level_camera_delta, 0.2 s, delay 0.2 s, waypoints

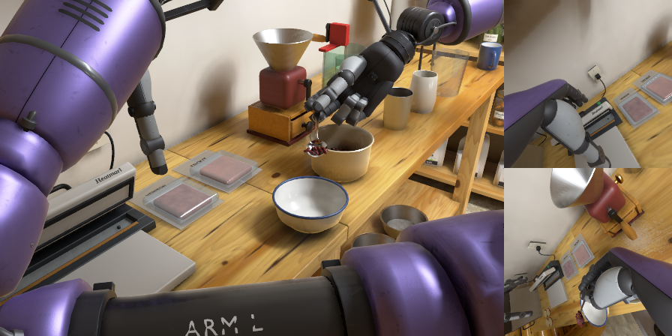R 138 415 979, -61 13 -78, -42 78 46, 0, tips 26 72 217, 41 88 218, 11 88 218, -18 75 98, -39 73 89. L -246 366 720, 0 100 0, 77 0 -64, 168, tips 26 19 216, 37 -182 218, 7 -183 219, -22 -184 213, -49 -181 180. Camera 613, -2 50 86, 100 3 0

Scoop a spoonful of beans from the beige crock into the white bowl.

R489502483503500498500t497518494i498493497m499487493r500500500l501500500 L500499500500500500500
